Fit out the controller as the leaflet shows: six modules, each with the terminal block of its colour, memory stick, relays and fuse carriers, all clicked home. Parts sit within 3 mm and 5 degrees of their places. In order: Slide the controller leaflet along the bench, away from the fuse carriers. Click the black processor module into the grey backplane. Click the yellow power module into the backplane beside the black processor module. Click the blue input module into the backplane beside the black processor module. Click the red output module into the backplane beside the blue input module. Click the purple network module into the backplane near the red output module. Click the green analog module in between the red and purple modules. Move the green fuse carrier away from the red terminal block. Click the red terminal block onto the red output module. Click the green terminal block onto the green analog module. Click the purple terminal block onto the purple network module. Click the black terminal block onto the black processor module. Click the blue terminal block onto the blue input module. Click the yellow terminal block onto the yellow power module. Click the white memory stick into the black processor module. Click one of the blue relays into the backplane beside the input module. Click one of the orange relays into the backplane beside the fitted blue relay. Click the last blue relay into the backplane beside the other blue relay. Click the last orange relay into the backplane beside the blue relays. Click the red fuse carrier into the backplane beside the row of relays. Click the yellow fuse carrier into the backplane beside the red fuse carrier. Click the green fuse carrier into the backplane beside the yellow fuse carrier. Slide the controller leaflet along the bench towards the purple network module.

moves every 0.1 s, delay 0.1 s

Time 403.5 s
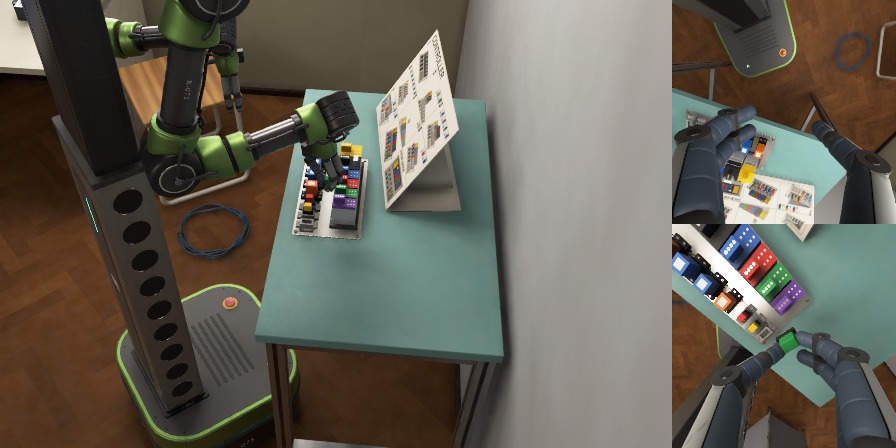C546 R498782552510599500571493430010t500494644i512520647m488521647e426728505 L440776620506600495485505599061t500539646i512461647m488461647e355724614

R467565502501486499500
R481554501501492500500
R491538501
R497521500
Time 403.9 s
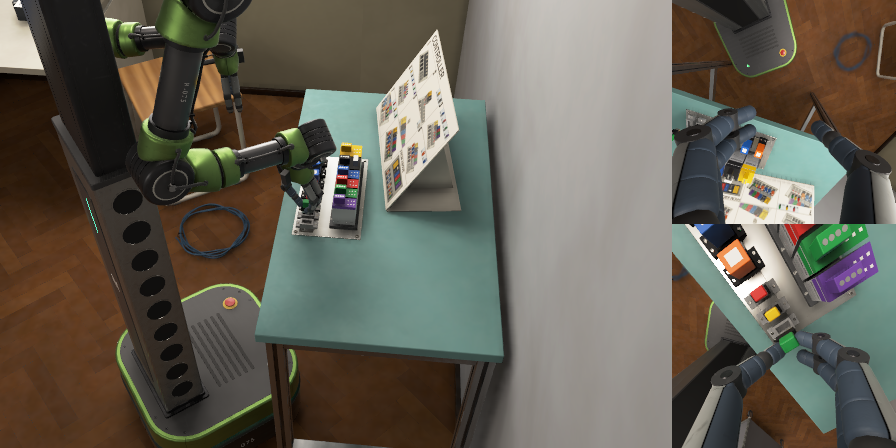C546 R485804553511599502584492446010t500494644i512520647m488521647e423725498 L440776620506600495485505599061t500539646i512461647m488461647e355724614

R499511500
hold
hold
hold
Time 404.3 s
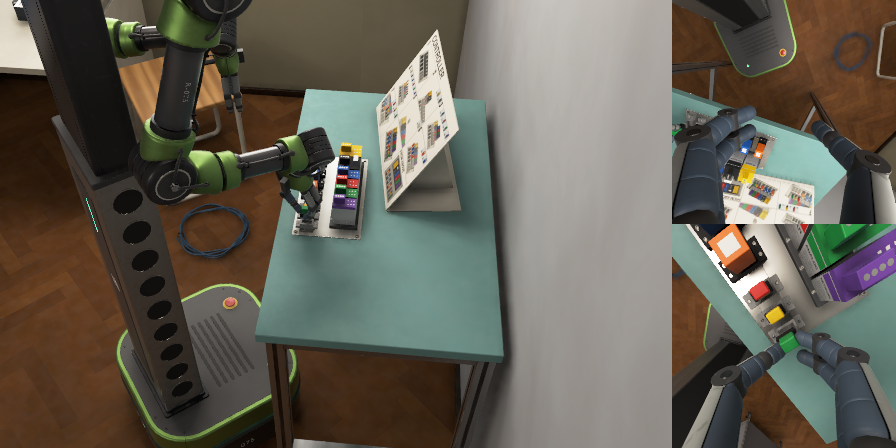C546 R484808553511599503584492447010t500494644i512520647m488521647e424725498 L440776620506600495485505599061t500539646i512461647m488461647e355724614

hold
hold
hold
R501500500
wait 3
R501503500501500498500
R501506500502500497500
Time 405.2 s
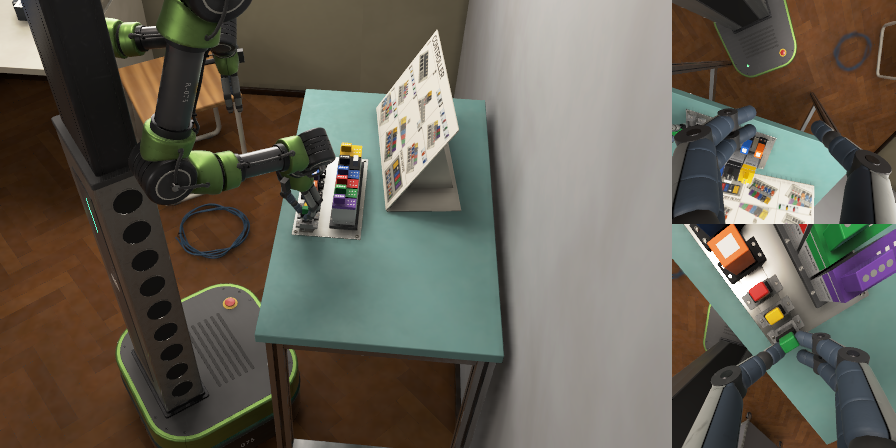C546 R485808553511599503584492447010t500494644i512520647m488521647e424726498 L440776620506600495485505599061t500539646i512461647m488461647e355724614

R501508499
R500508499501500498500
R500508500
R500509500
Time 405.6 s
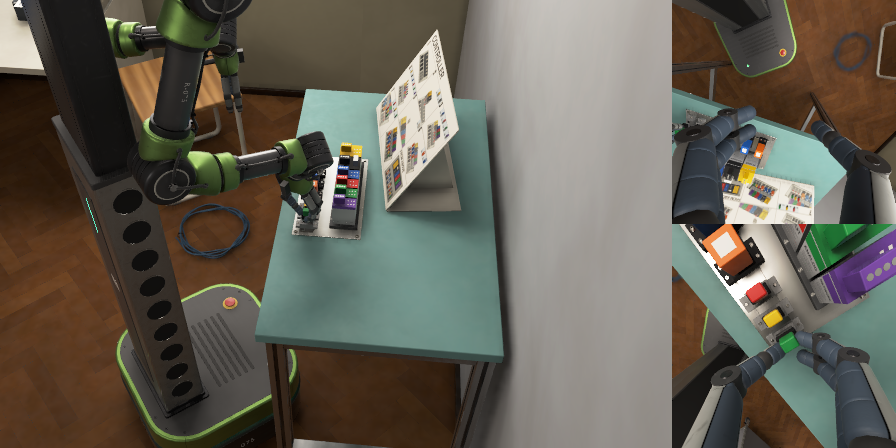C546 R485810553513599504584491446010t500494644i512520647m488521647e424725498 L440776620506600495485505599061t500539646i512461647m488461647e355724614

R500510500
R500512500
R501514500
R501516500
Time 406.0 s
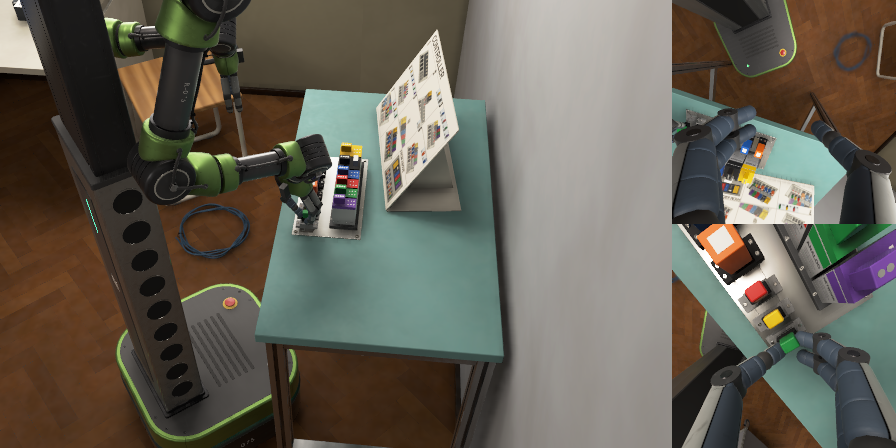C546 R485812553514599504584490446010t500494644i512520647m488521647e424725498 L440776620506600495485505599061t500539646i512461647m488461647e355723614

R502514500t500512494
R502510499
R502506499
R502502499
R502499499
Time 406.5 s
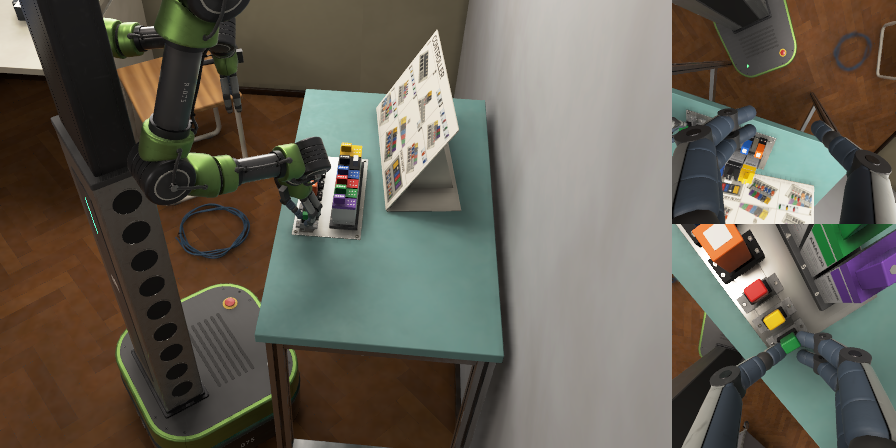C546 R485813553515599505584490446010t500494643i512521647m488521647e424726498 L440776620506600495485505599061t500539646i512461647m488461647e355724614

R501497500
R501496500
hold
hold
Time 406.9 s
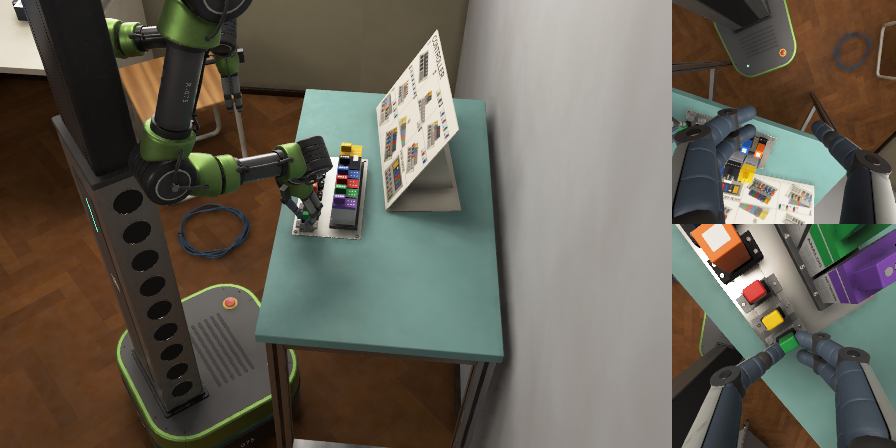C546 R485813553514599504584491446011t500493644i512520647m488521647e424726498 L441776620505600495485505599061t500539646i512461647m488461647e355724614

R500498500i500476490
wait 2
R500499500t500507497i500487496 L501495500500501500500
R500500500t500499500i500499500 L503488499500503500500
Rt500498500i500501500m500502500 L512473498501511500500
